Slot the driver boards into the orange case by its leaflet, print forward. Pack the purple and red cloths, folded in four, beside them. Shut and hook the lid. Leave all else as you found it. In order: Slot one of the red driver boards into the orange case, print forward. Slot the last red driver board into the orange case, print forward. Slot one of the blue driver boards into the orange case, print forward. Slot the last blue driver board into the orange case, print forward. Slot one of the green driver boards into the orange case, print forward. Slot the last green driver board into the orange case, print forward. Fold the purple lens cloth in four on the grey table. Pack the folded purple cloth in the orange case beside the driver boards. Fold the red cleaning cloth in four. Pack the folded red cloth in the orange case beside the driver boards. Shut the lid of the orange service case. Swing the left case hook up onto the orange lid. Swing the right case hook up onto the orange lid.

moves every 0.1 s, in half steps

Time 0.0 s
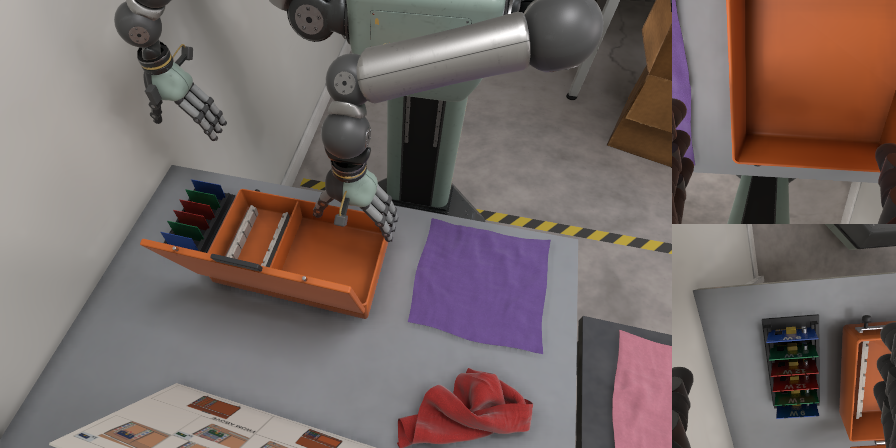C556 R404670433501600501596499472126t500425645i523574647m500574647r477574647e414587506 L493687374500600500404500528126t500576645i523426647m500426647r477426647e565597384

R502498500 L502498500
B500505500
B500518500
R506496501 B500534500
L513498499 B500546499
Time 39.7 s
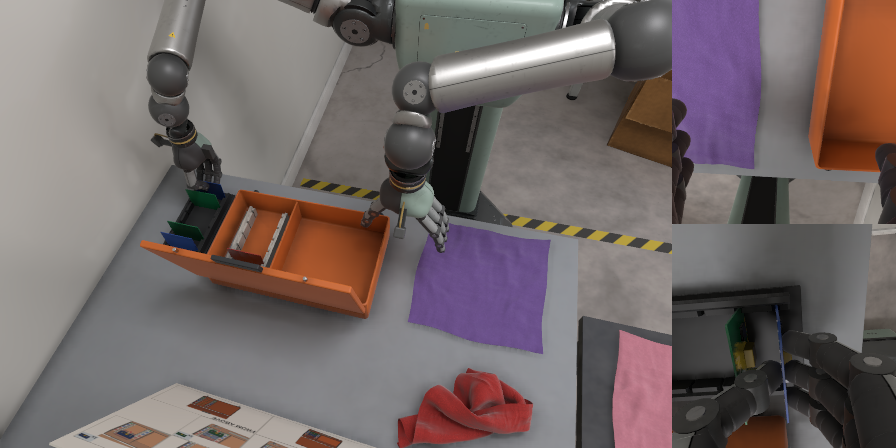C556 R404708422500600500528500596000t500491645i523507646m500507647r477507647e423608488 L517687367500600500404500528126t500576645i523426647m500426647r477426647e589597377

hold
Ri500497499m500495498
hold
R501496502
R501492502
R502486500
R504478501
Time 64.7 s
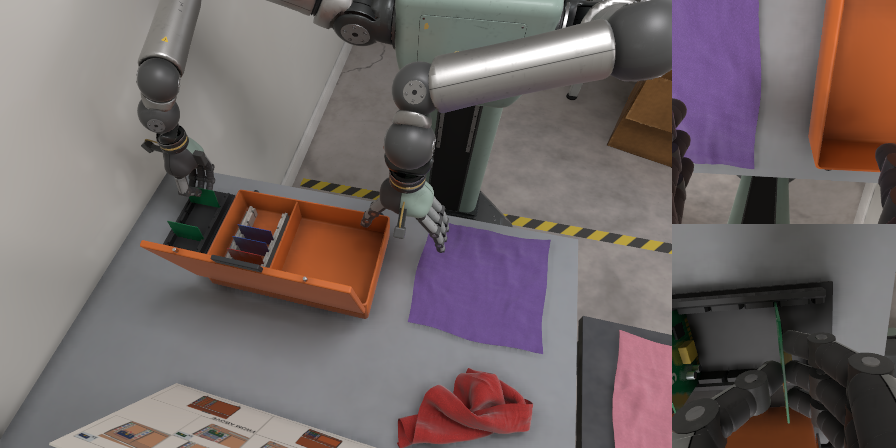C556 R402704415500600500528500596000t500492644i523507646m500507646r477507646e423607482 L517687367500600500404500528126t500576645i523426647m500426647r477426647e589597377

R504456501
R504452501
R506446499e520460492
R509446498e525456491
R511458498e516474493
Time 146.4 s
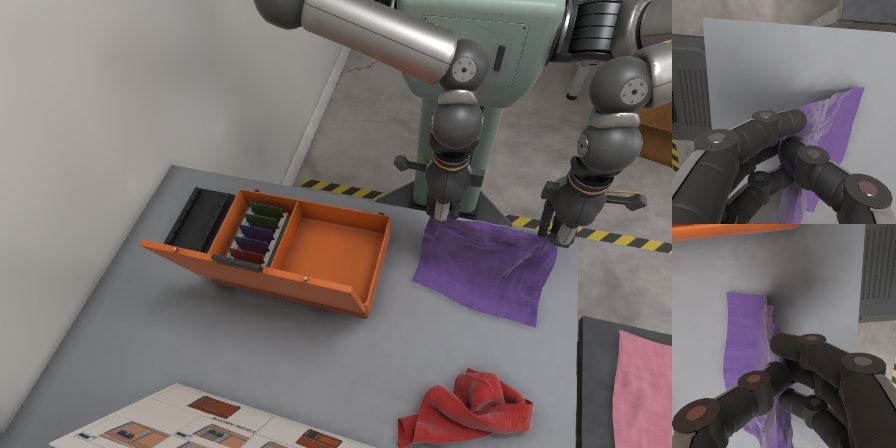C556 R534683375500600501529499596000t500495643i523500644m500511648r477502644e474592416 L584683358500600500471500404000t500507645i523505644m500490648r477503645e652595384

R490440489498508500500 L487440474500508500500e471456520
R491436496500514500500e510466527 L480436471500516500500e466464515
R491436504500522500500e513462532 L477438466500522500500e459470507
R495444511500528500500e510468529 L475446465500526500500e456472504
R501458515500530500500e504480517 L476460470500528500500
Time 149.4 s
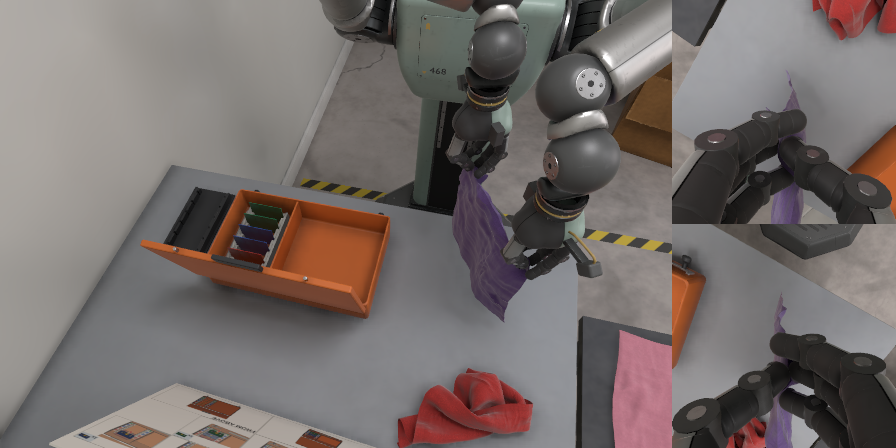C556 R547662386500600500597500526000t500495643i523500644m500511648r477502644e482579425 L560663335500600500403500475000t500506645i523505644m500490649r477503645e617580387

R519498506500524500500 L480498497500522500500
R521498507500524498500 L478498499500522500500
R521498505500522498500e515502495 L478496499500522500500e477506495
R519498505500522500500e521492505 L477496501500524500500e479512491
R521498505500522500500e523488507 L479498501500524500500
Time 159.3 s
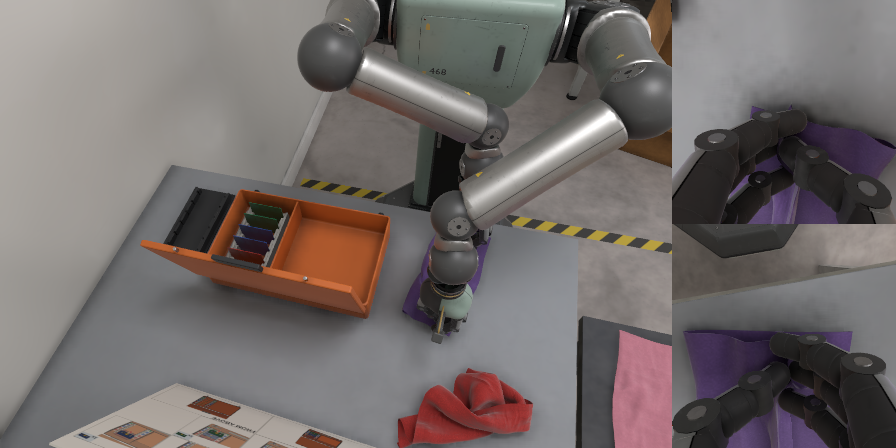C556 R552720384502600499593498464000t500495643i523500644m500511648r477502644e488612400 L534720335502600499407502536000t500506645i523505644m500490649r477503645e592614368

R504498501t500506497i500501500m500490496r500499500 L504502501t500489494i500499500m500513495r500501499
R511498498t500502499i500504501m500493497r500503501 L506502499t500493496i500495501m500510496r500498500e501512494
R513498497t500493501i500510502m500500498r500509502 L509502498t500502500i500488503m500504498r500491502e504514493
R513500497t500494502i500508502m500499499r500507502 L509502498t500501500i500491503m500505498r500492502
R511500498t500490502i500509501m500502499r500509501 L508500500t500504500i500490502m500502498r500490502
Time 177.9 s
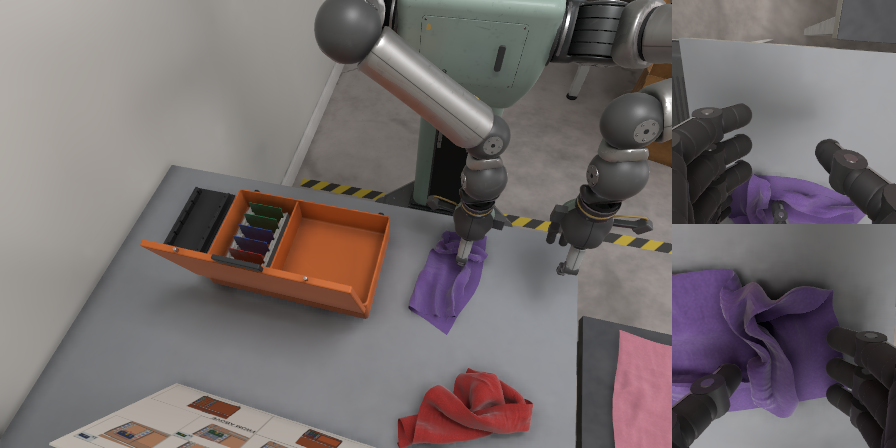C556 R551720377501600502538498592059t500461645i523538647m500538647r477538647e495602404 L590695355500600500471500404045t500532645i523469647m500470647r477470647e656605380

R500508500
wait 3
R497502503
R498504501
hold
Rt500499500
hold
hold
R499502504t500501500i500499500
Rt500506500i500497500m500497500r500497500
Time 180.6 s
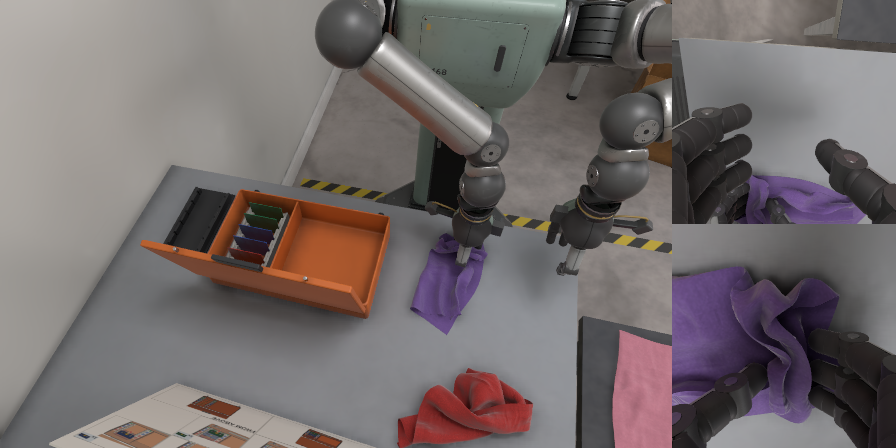C556 R550721375501600502538497592023t500482642i523524645m500523646r477523645e495604403 L590695354500600500471500404045t500532645i523469647m500470647r477470647e656605380

R496500499t500509497i500494499m500494499r500494499
R496500499t500506499i500495500m500496500r500496500
R497500497t500505499i500495500m500496500r500496500
Ri500495500m500496500r500496500
R497500497t500504500i500495500m500496500r500496500
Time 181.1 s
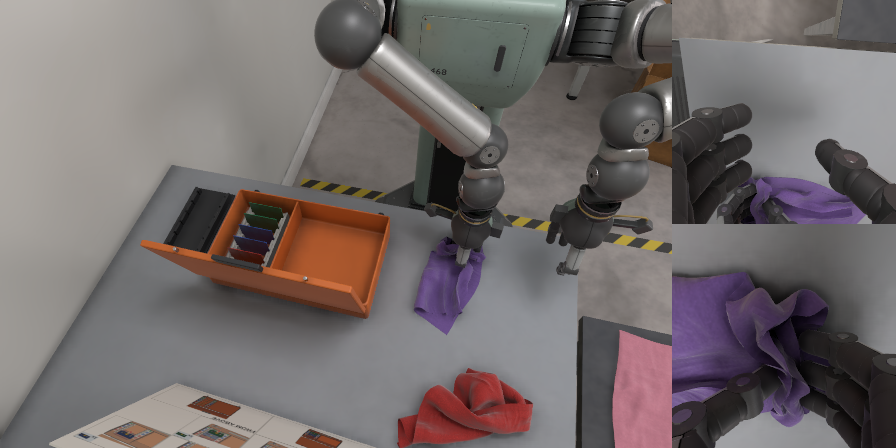C556 R550721374501600502538497592009t500490641i523518645m500517645r477517645e495604403 L590695355500600500471500404045t500532645i523469647m500470647r477470647e656605380

R497500497r500496500
R497500497t500504500i500496500m500496500r500496500
Rt500504499i500496499m500496499e506498499
R498500500t500504499i500495499m500495499r500497499
R496500499t500504499m500495499r500497499
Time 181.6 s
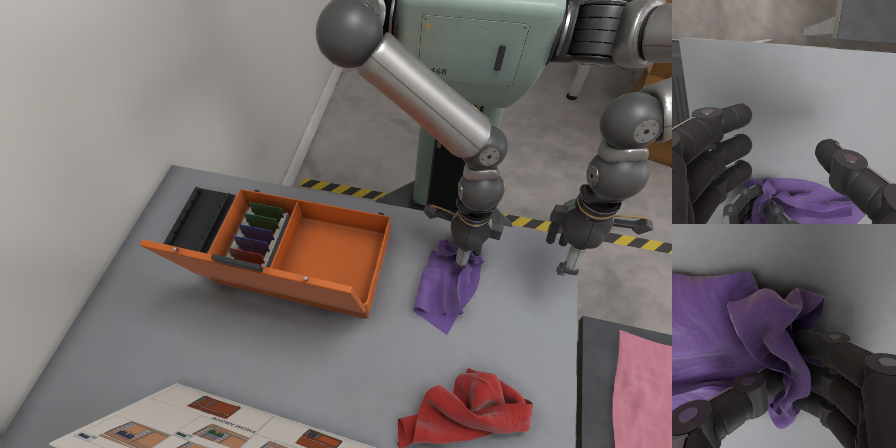C556 R549721373501600502538498592004t500493641i523513645m500514645r477513645e496604403 L590695355500600500471500404045t500532645i523469647m500470647r477470647e656605380

R496500499
R497500497t500504499i500498500r500497500
Ri500498500m500495499
R496500499t500504499i500498500r500497500
R497500497i500497500
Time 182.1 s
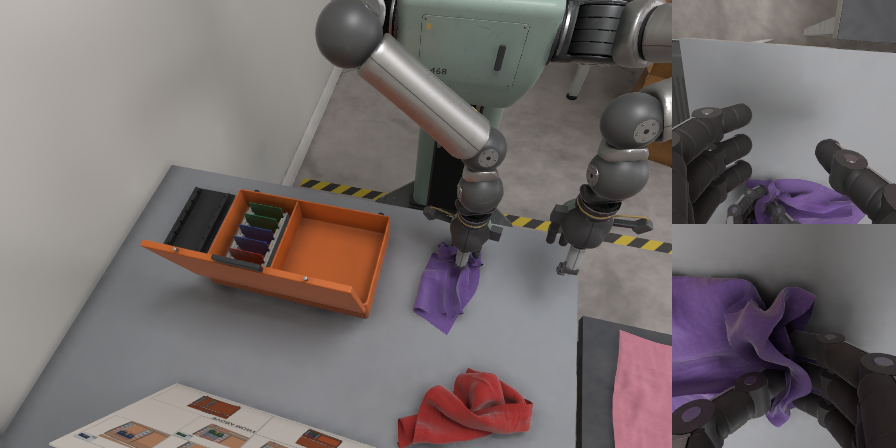C556 R549721372501600502538497592002t500494641i523511645m500514646r477512645e495604403 L590695355500600500471500404045t500532645i523469647m500470647r477470647e656605380

R497500497t500505498r500497499
Rm500494498r500496499
R496500499
Ri500498499m500493498
R498500500
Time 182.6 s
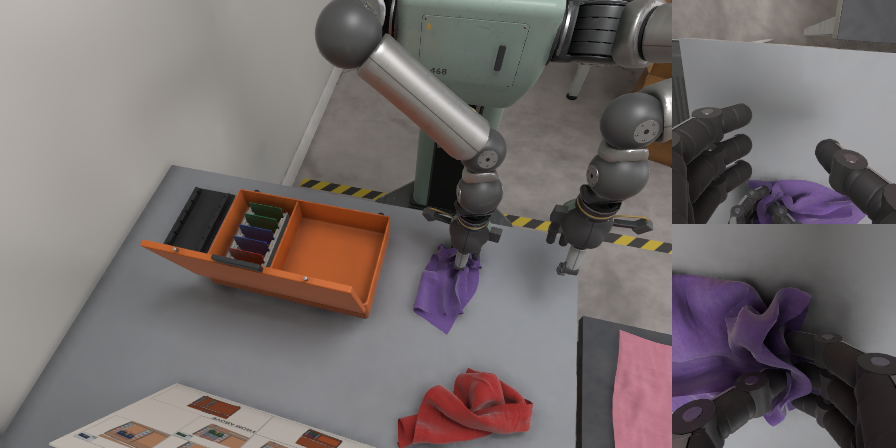C556 R549721371501600502538497592002t500494641i523510645m500514646r477511645e495604403 L590695355500600500471500404045t500532645i523469647m500470647r477470647e656605380

hold
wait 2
R500496502
R500492502
R498484500
R497476497t500505498
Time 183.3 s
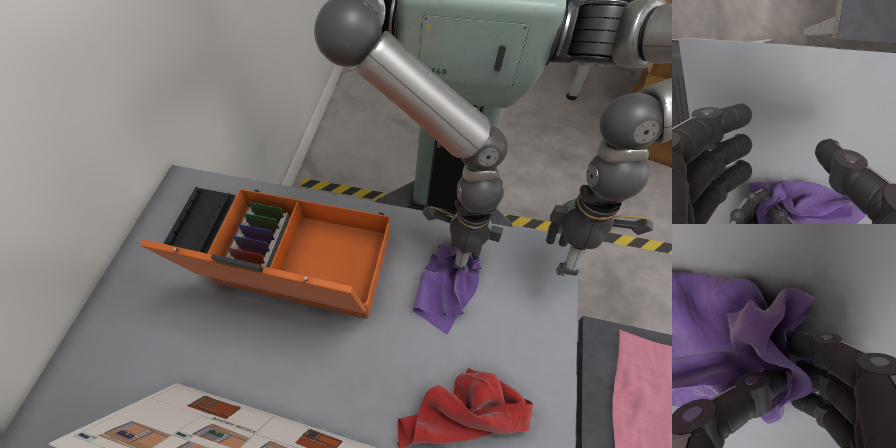C556 R549719371501600502538497592000t500494641i523509644m500513646r477510645e495603403 L590695354500600500471500404045t500532645i523469647m500470647r477470647e656605380

R497472495
R497472497498500501500i500499500
R497474497t500505498
R495474495
R494474492i500499500r500498500
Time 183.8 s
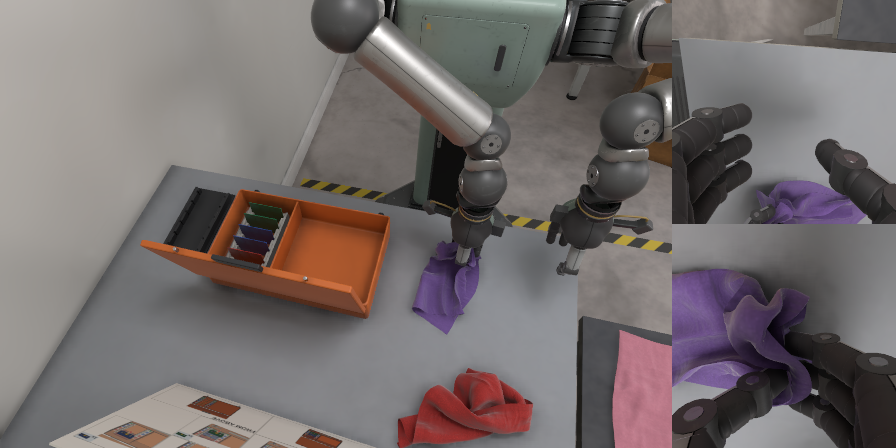C556 R548712369500600501538499592000t500495641i523508644m500513646r477508645e494599406 L590695355500600500471500404045t500532645i523469647m500470647r477470647e656605380

R493474494498500500500m500493498
R493476494t500505498
R493476494i500499500
R493482494t500506498
R494488499i500498500
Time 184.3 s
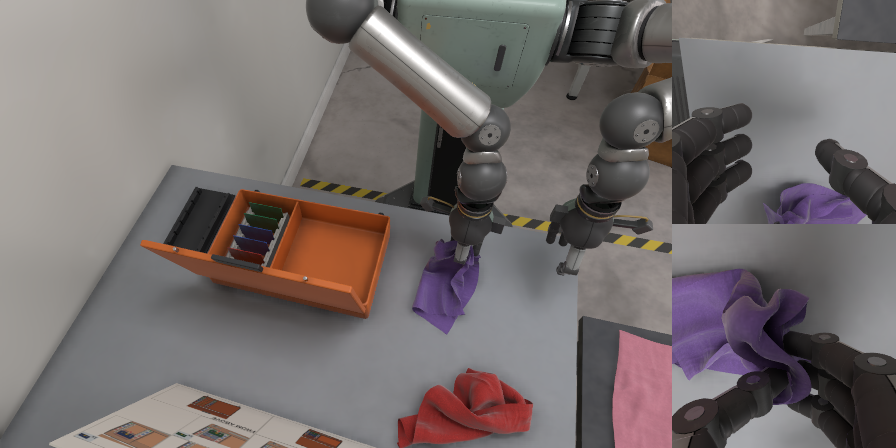C556 R546706367501600500538499592000t500495642i523508645m500513646r477507645e493596408 L590695355500600500471500404045t500532645i523469647m500470647r477470647e656605380

Rm500492498
Rr500498499
Rt500506497
Rt500507497i500498499m500491497
R500498502
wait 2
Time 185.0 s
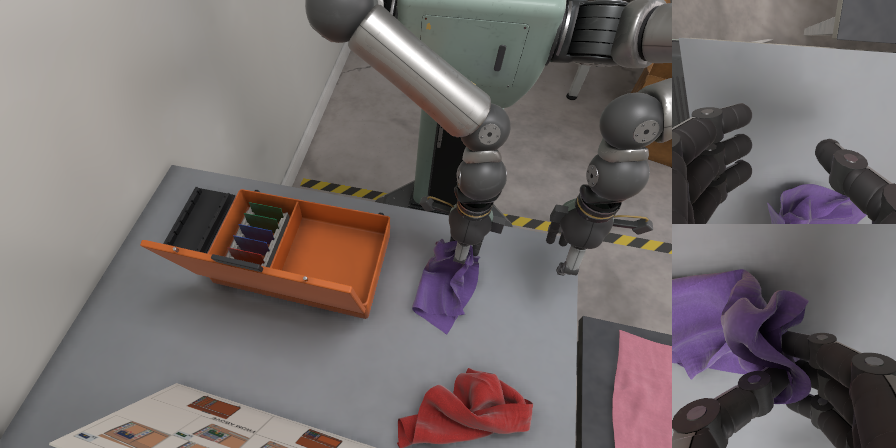C556 R546706367501600500538499592000t500495642i523506644m500513647r477507644e493596408 L590695355500600500471500404045t500532645i523469647m500470647r477470647e656605380

R498494500r500498500
R495486495
R491474488500498502500e508486510
R488464481r500498499e507482512
R488456479498498500500e503480513
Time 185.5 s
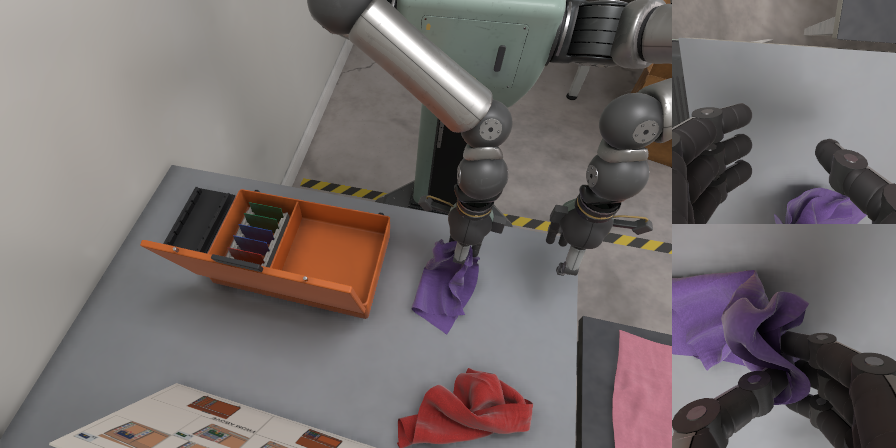C556 R545701364500600500537500593000t500495642i523506644m500513647r477506645e494593410 L590695355500600500471500404045t500532645i523469647m500470647r477470647e656605380

R486452480498498500500
R488450483500496500500
R490448483
R493448488500498500500
R494448490500496500500
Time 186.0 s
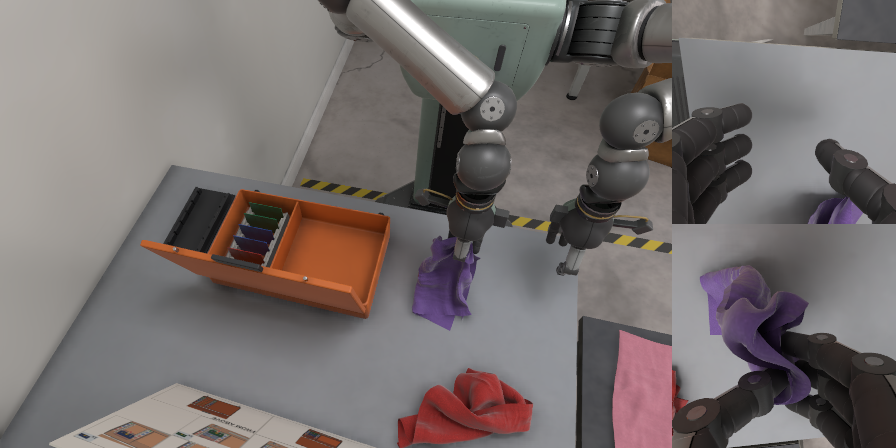C556 R542688359500600500535500594000t500495642i523506644m500513647r477506645e494587414 L590695354500600500471500404045t500532645i523469647m500470647r477470647e656605380

R496446493500494500500
R496446493
R497446495500496502500
R497446495500494502500
R499450498500494500500
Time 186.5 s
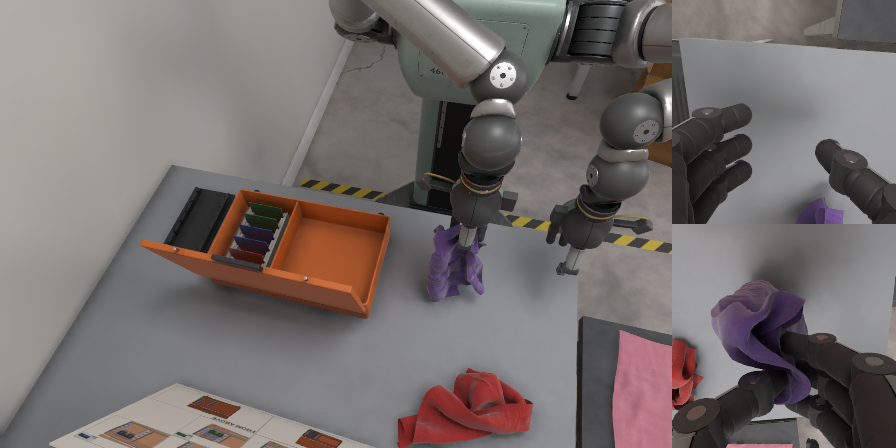C556 R542674356500600500531500595000t500495642i523506644m500513647r477506645e497582419 L590695355500600500471500404045t500532645i523469647m500470647r477470647e656605380

R498452500
R500466502500498500500
R500478502500498500500
hold
hold
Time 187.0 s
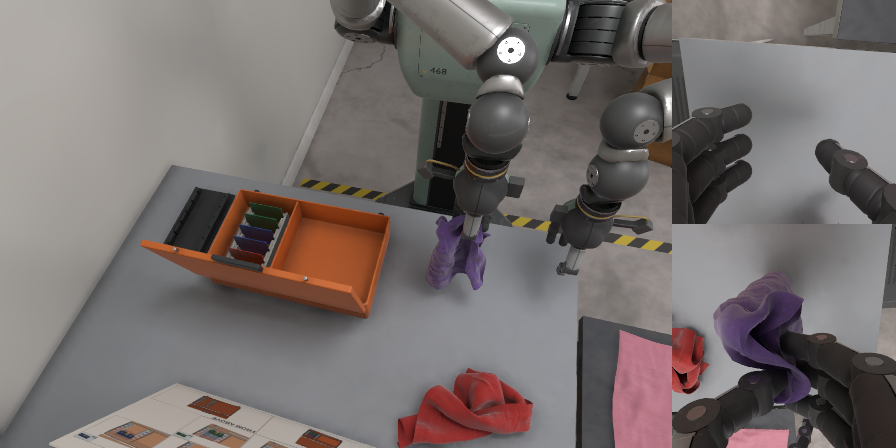C556 R542666356500600500529500596000t500495642i523506644m500513647r477506645e499579422 L590695355500600500471500404045t500532645i523469647m500470647r477470647e656605380

hold
hold
hold
hold
hold
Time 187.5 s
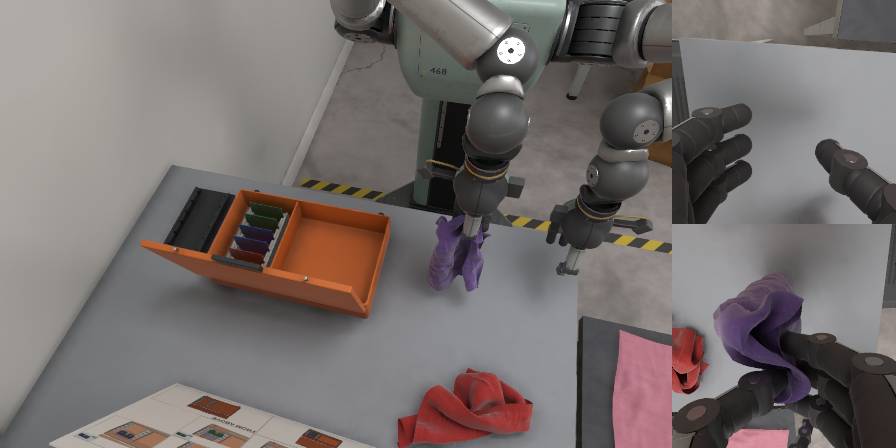C556 R542666356500600500529500596000t500495642i523506644m500513647r477506645e499579422 L590695355500600500471500404045t500532645i523469647m500470647r477470647e656605380

hold
hold
hold
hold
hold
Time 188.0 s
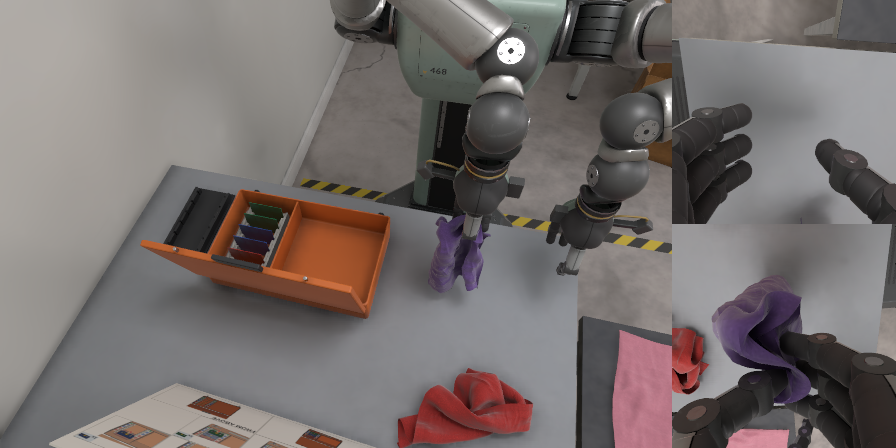C556 R542666356500600500529500596000t500495642i523506644m500513647r477506645e499579422 L590695355500600500471500404045t500532645i523469647m500470647r477470647e656605380

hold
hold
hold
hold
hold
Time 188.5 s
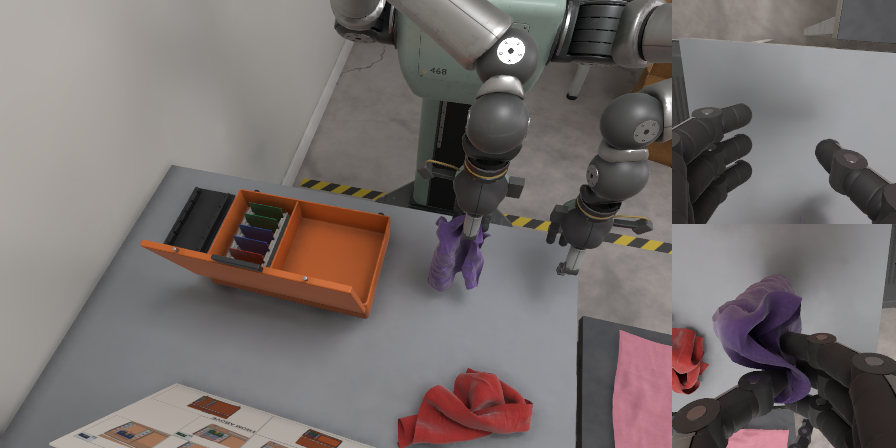C556 R542666356500600500529500596000t500495642i523506644m500513647r477506645e499579422 L590695355500600500471500404045t500532645i523469647m500470647r477470647e656605380

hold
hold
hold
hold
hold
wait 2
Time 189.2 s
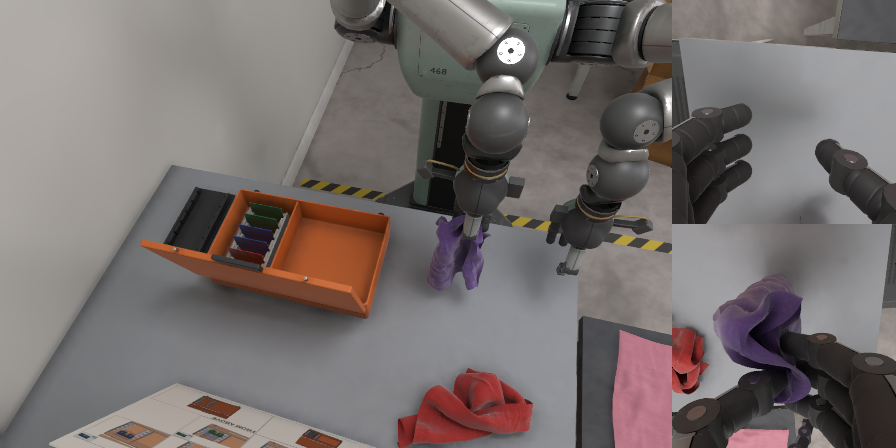C556 R542666356500600500529500596000t500495642i523506644m500513647r477506645e499579422 L590695355500600500471500404045t500532645i523469647m500470647r477470647e656605380

R500498502500498500500 Lt500501500m500499500r500499500
R498498501500496500500 L495498503498502500500t500505500i500496500m500496500r500496500
R498498501498494500500 L493498504496506499500t500508500i500493500m500492500r500492500
R496498499498492500500 L488498506496510499500t500511500i500490500m500490500r500490500
R495496497500488500500 L486498509494512499500t500512500i500489500m500489500r500488500
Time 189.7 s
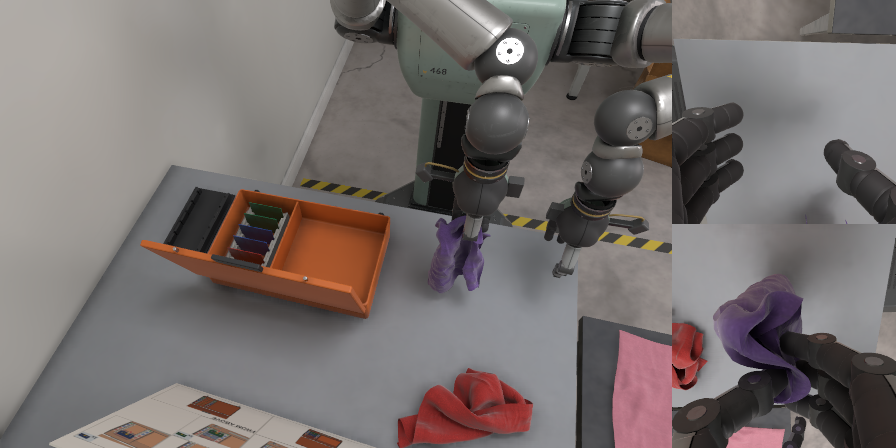C556 R542666355500600500523500597000t500495642i523506644m500513647r477506645e499579422 L588695355500600498466498406061t500539645i523462647m500462647r477462647e655605380

R495496495500484500500 L484500509492516498500t500512500i500488500m500488500r500488500
R495498495500480500500 L480500508492520500500t500513500i500488500m500488500r500488500
R495498495500478500500 L475500511490522500500t500510500i500490500m500490500r500491500
R494498492500476500500 L475500511488522499500m500494500e478488497
R494498492498474500500 L473502510488526499500e478486497
